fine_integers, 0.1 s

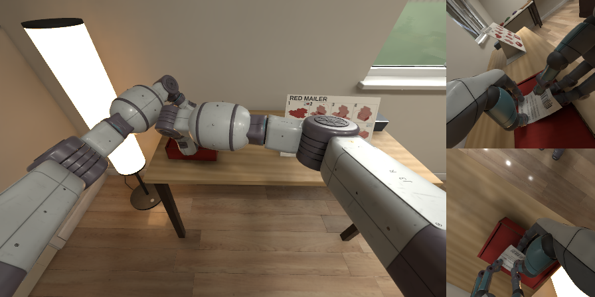R 831 133 900, 91 -6 -40, -40 0 -91, 20, tips 22 37 153, 30 78 155, 6 78 154. L 918 127 881, 5 1 -100, -10 100 1, 31, tips 21 -32 153, 30 -85 155, 5 -83 154. Base. Head 0 43. Camera 214 0 1410, 73 0 -68, 0 -100 0
83131,13344,90049,-14912,15523,-10393,2011,2162,3745,15303,2998,7811,15450,615,7780,15362,91807,12680,88074,-1473,30889,126,3103,2125,-3243,15319,2988,-8463,15515,544,-8309,15430,0,0,0,0,7505

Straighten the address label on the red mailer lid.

83224,13344,89934,-14976,15584,-10341,2011,2158,3758,15300,2961,7859,15411,613,7881,15377,91910,12787,87874,-1484,30877,184,3125,2102,-3207,15286,2987,-8484,15431,548,-8282,15448,6,-15,1,7,7516
